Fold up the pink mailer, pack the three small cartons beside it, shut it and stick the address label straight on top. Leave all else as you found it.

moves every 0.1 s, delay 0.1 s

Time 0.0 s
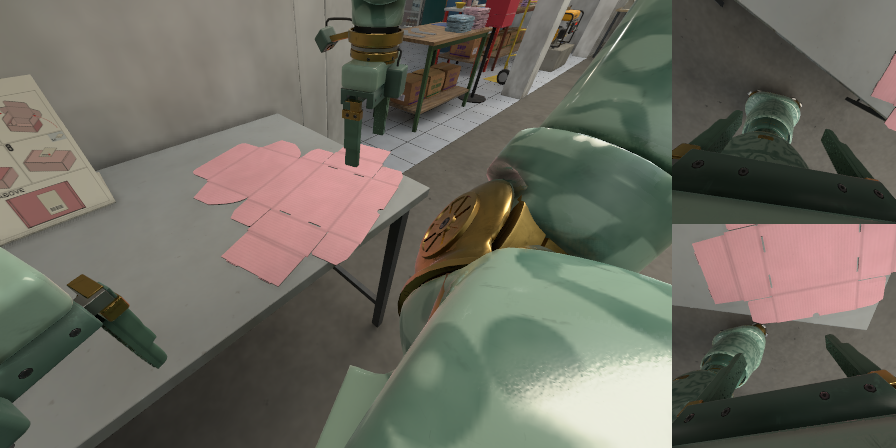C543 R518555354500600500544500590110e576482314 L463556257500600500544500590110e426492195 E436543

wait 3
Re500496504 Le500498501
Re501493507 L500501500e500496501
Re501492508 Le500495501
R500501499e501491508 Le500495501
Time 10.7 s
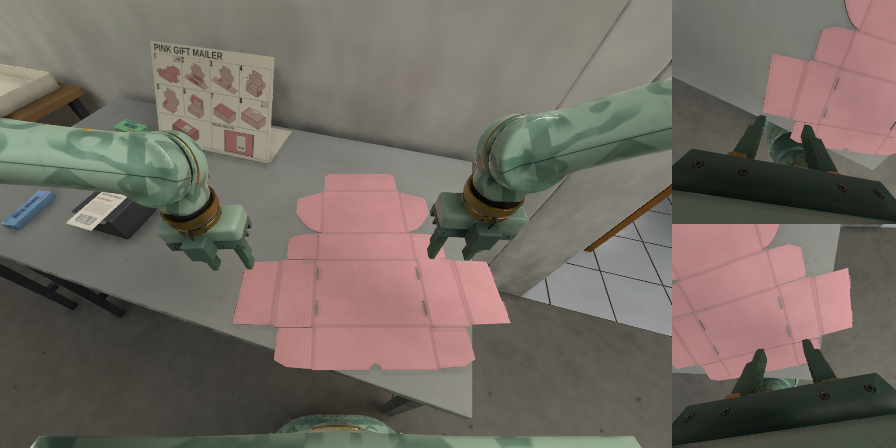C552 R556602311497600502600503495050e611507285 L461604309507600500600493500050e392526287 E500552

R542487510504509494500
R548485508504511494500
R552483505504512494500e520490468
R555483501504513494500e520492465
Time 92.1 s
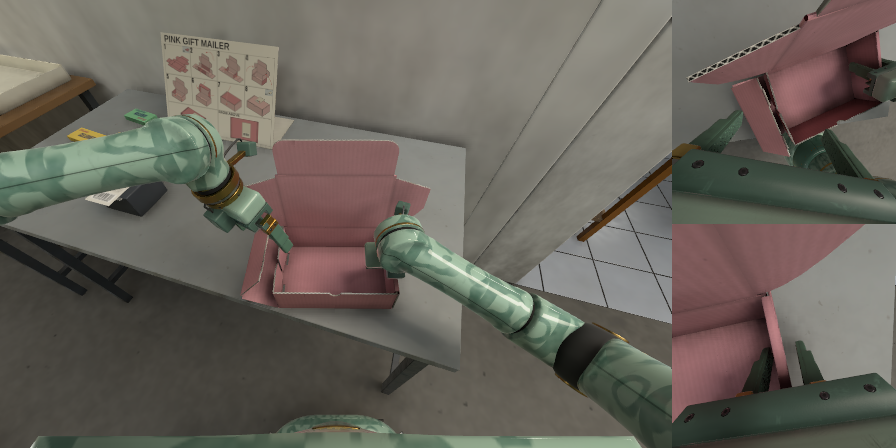C552 R536639328510592538599490500033e591600269 L471605325527596507583480449110e393550287 E500552

L495501505499474493500
L496502504499474494500
L495505505499477494500
L495511506499481495500
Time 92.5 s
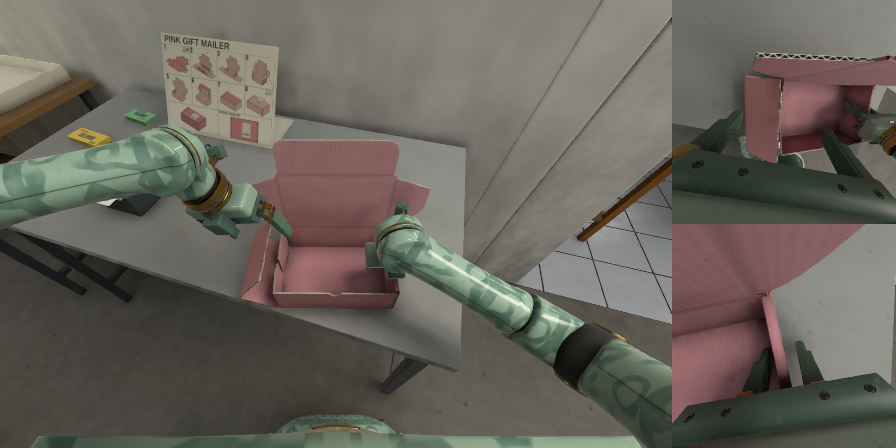C552 R536639328510592538599490500033e591600269 L469606328532593517594470486110e389551283 E500552

L497523507501488497500
L500532506503496499500
L501522503
L500507501
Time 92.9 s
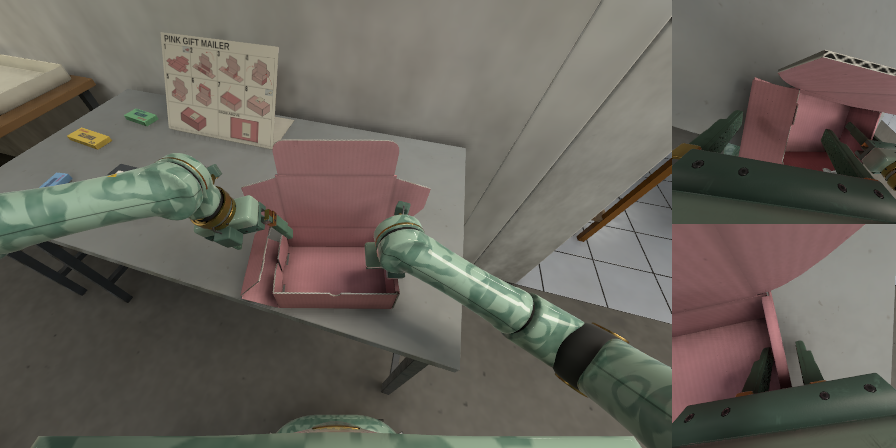C552 R536639328510592538599490500033e591600269 L468617330533592523594466500110e388557281 E500552

hold
hold
R499502501501500501487 L499513501
R499503502501500502467 L498526502
R499503501 L500527501
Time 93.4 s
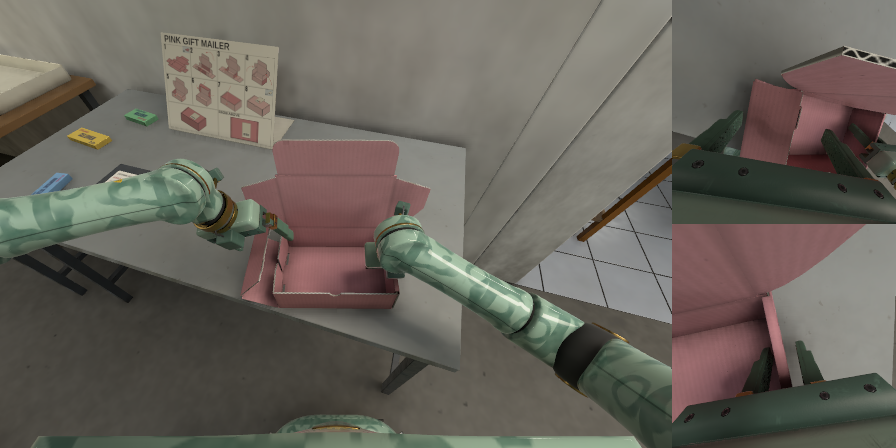C552 R536640328509592539600490499031e591600269 L468620331533592523594466499110e389559280 E500552

L502521500502499500500
L506507499
L511493500502499500500
L515485500503499497500
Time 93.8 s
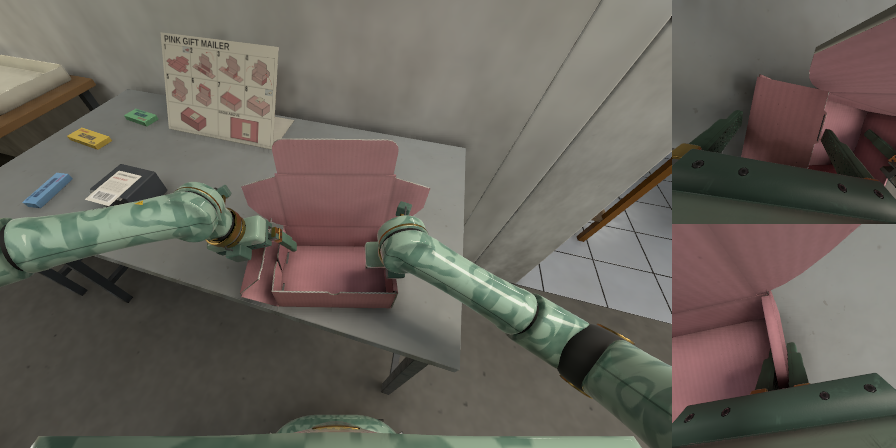C552 R535640329505592539600495500011e592600269 L469628331533591525594466499110e391564280 E500552

R503503500 L518482500504498494500
L520482500504498490500
R503502500 L523483500505498487500
L521487499505498486500
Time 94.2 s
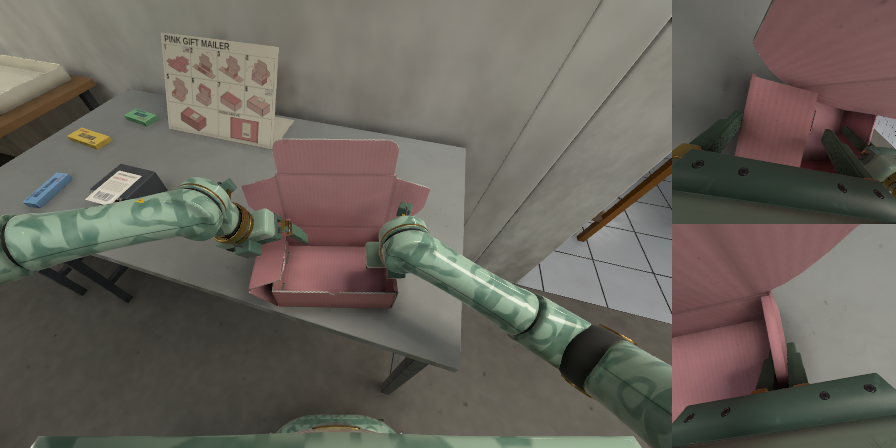C552 R535640329504592539600496500010e593600269 L477621331540587531591458500110e392564281 E500552

L518490499504498487500
L511494499503498490500
L503498500503498494460
L493505500503498497460
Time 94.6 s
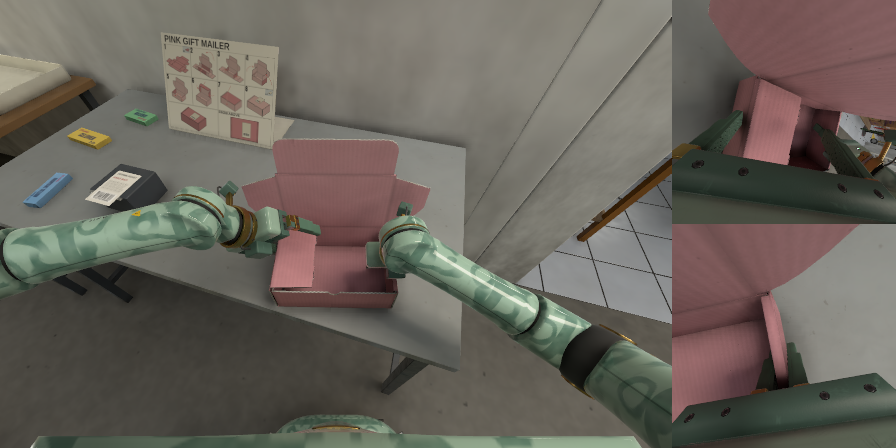C552 R535640329504592539600496500010e593600269 L484617331553576537582443499110e391568278 E500552

L490509499502498499474
L496512499501499508500
L500516499500500517497
R502503500500501496500 L502513501500500521500
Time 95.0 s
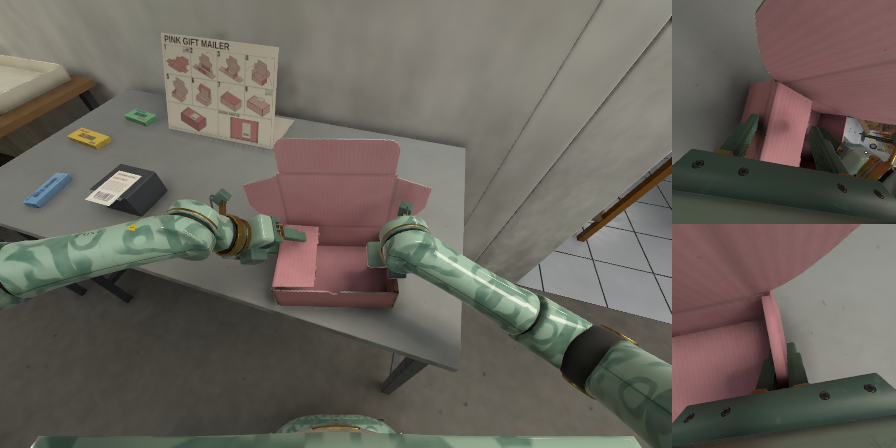C552 R535640329504592539600495500010e593600269 L480620331551575541583444500069e390569276 E500552

L502510501500500523496
L500508500500500523500e529497527
R501502500 L499509500500500523493e530497525
L497511500500500521500e530499520
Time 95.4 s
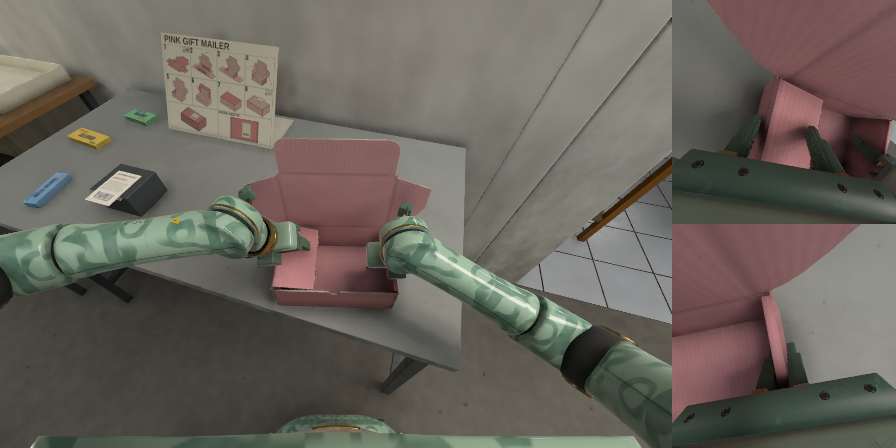C552 R535640329504592539600496499010e593600269 L481626331521589541597477500063e401570286 E500552

L497513500500500518491
L494514501500500515500
R501502500 L493516501500500511490
L491514500500500508490
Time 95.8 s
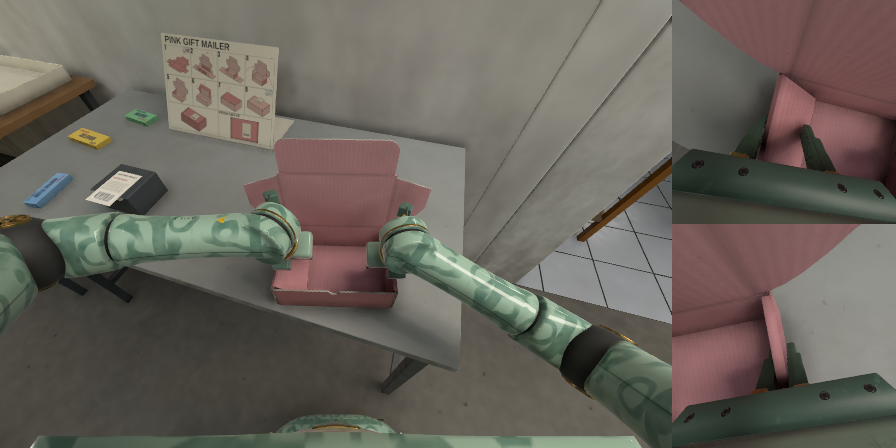C552 R535640329504592539600496499010e593600269 L479631332496591541600504500047e412570293 E500552

L491512499500500505490
L491509500500500503485
L492507500500500501490
L494505500500499500476
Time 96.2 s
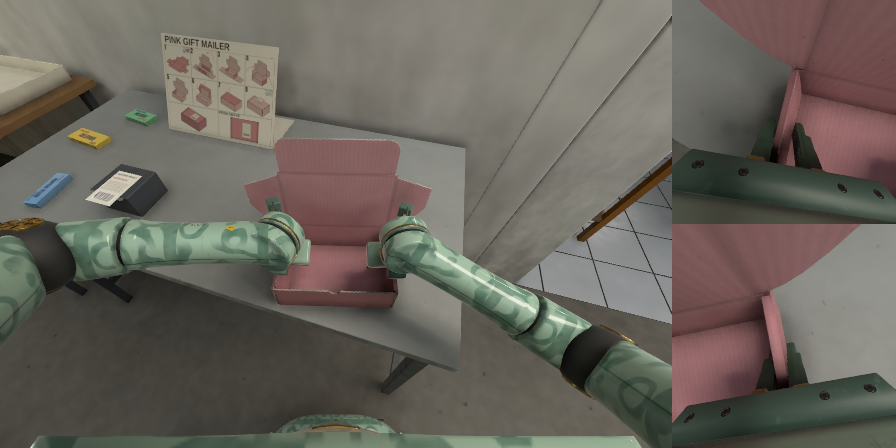C552 R535640329504592540600495499010e593600269 L475636332489590542599513500024e413572293 E500552

hold
hold
hold
hold
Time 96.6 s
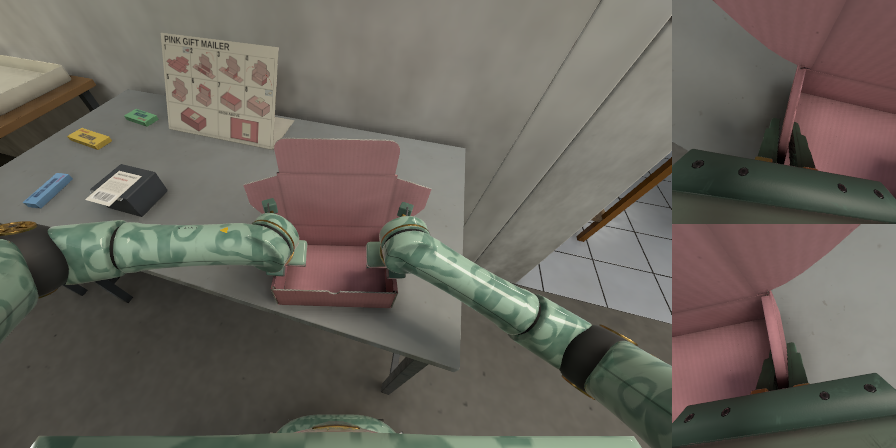C552 R535640329504592540600496499010e593600269 L474636332491591541599510499014e411572291 E500552

hold
hold
hold
hold
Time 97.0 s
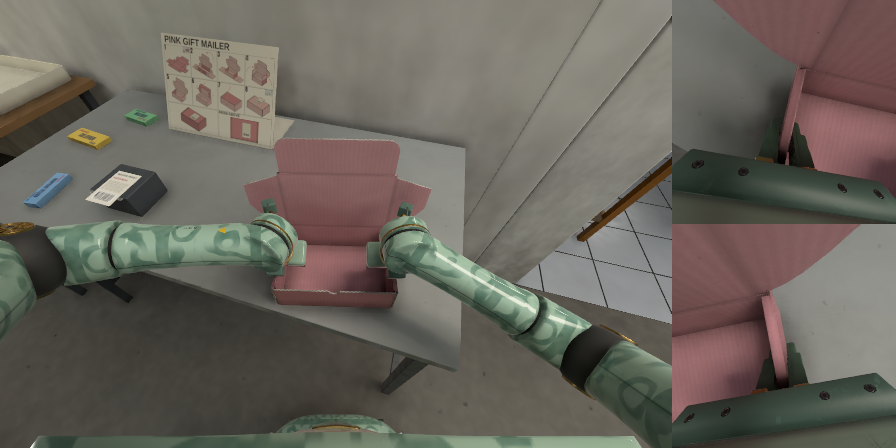C552 R535640329504592540600496499010e593600269 L474636332492591541600509499013e410572291 E500552

L498503500500499504506
L498505500
L499509500
L499514500500499503506
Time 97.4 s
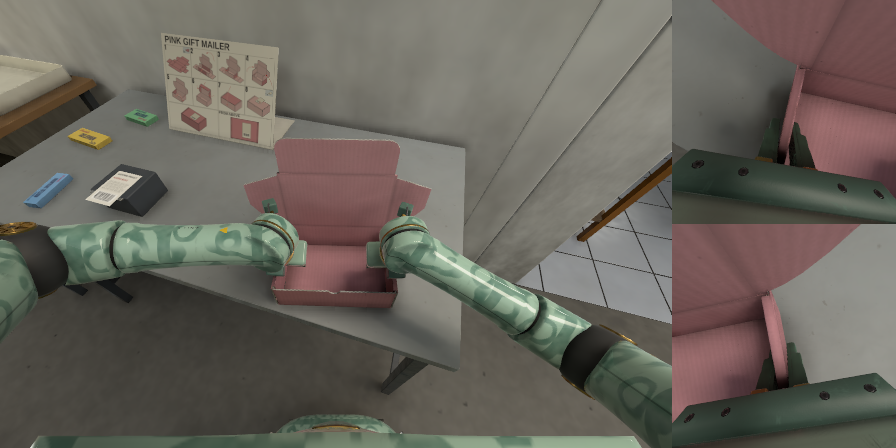C552 R535640329504592540600496499010e593600269 L474637332491591541599510499014e411572292 E500552

L499516500500499503506
L499516500
L499515500501498502506
L499515500
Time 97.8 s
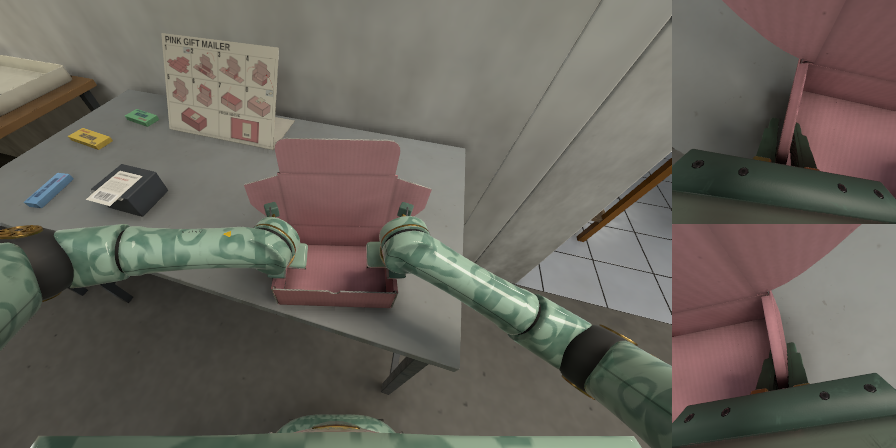C551 R535641329504592540600496499010e593600269 L474639332491591541599511499017e412574291 E500552

L499515501501499502506
hold
L500513501
hold
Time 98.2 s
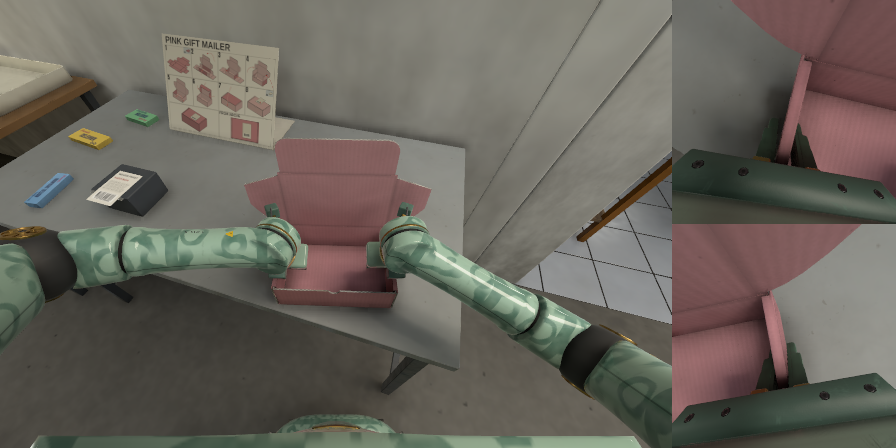C551 R535641329504592540600496499010e593600269 L474641332490591540599511500017e412574292 E500552

hold
L499509502503500502505
L498506501
L498508502
L499510502
L499512502
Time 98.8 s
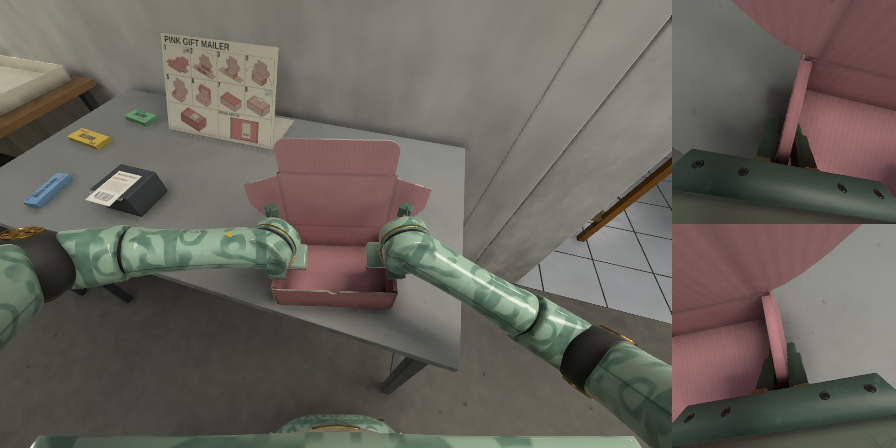C551 R535640329504592540600496499010e593600269 L474641332490591540599511500017e412574291 E500552

L499515501
L499516501
hold
R500501501500500500500 L500501501500500500500
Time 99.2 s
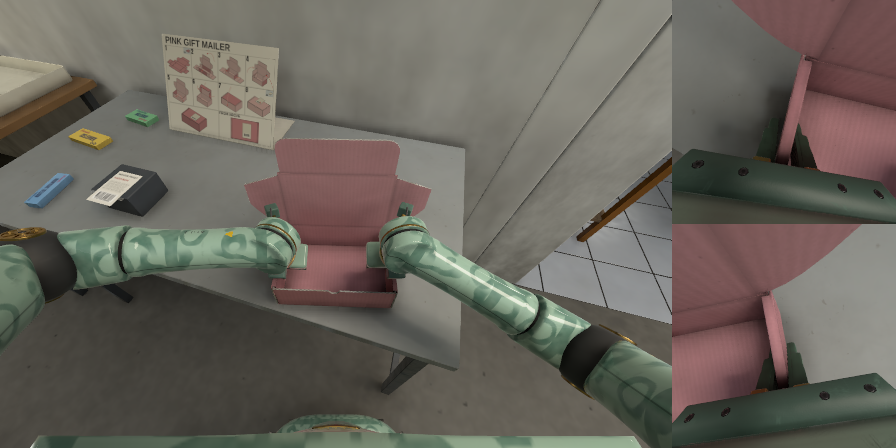C551 R535640329505592540600495499010e593600270 L474641332490591540599511499017e412574292 E500552

hold
hold
L499502501501500502505
hold
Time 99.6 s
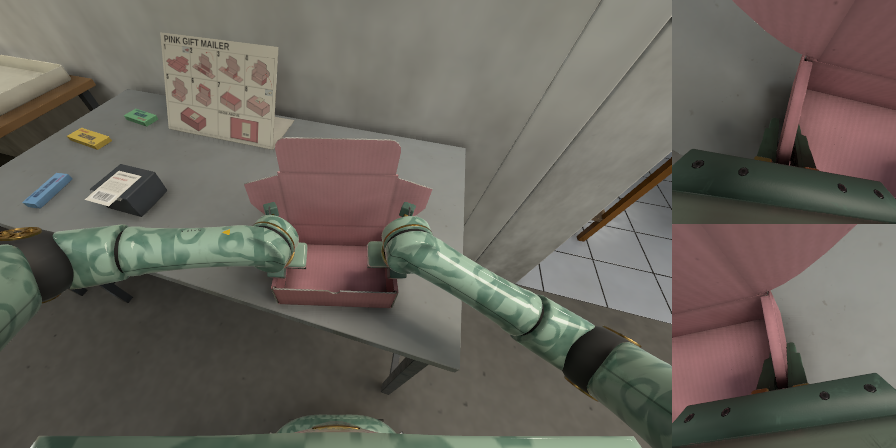C552 R535640329503592540600498499009e593600268 L474640332492592538600509499015e411574291 E500552

L499502500501499502515
hold
L499500500501500502513
L499496500
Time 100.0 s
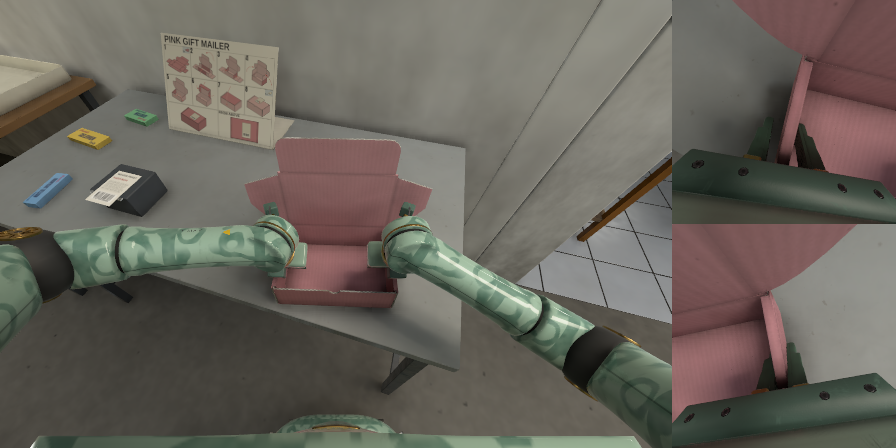C552 R535640329503592540600497499009e593600268 L474640332492592539600509499030e411574291 E500552

L499492500
L500492500
L500496500
hold
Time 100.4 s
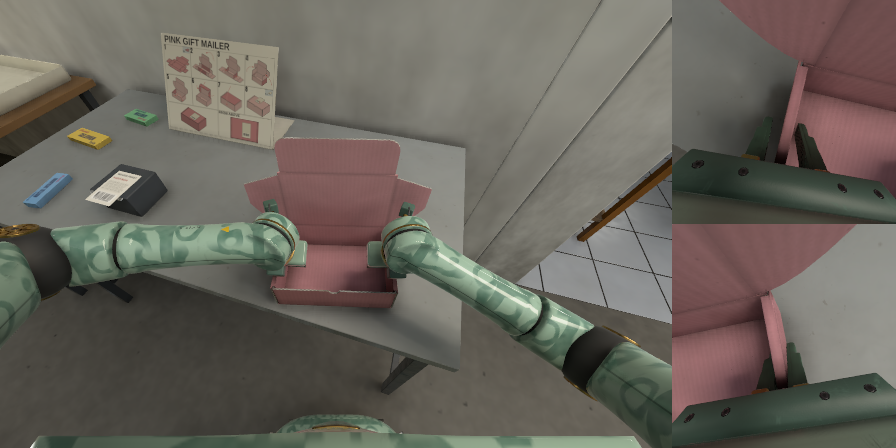C552 R535640329503592540600497499009e593600268 L474638332491592539599510499032e411573291 E500552

hold
R500501500500500498523 L502478502501500501500
R500497500500500497500 L504458504501501501538
R499479501500500494500 L499457498497501500500
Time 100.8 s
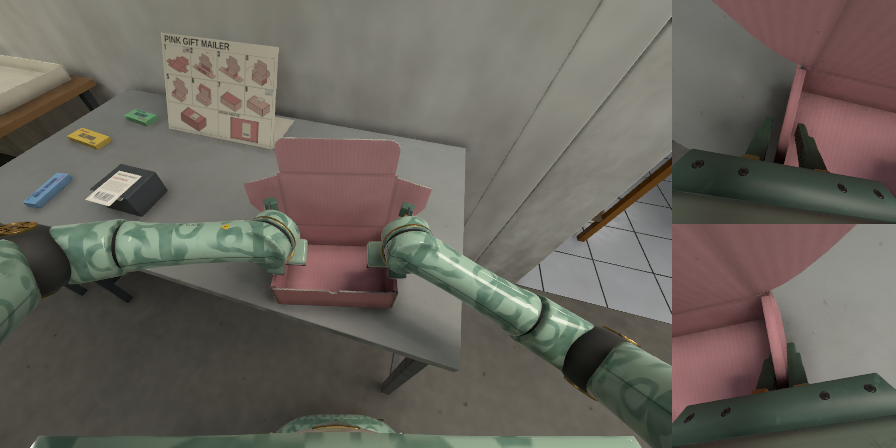C552 R535640329503592540600497499023e593600268 L475634332490591540599511499032e411571292 E500552

R498460500499501493538 L492464490492500499500
R501456495496501494500 L483472482486499497500
R507461489492501497500e496489517 L476478474480499496500
R515469481486501501500e524469527 L474479470477499495500
